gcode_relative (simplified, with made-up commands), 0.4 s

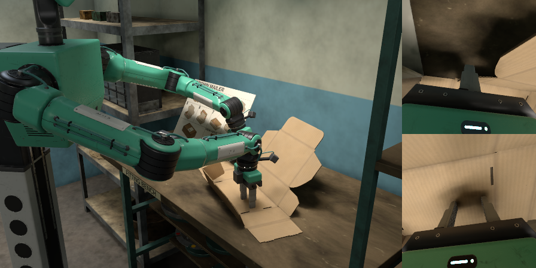R 672 -6 15, 4 2 -100, 47 -88 0, 51. L 669 271 55, 34 -6 -94, 55 -80 24, 0. Base. Camera 664 -1138 669, -12 93 -35, 99 12 -1

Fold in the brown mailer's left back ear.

T1 G91 G1 X0.0 Y0.0 Z0.0 A0.0 B0.0 C0.0 S51.6
T2 G91 G1 X-24.7 Y-53.4 Z21.0 A3.8 B-3.4 C1.0 S0.5
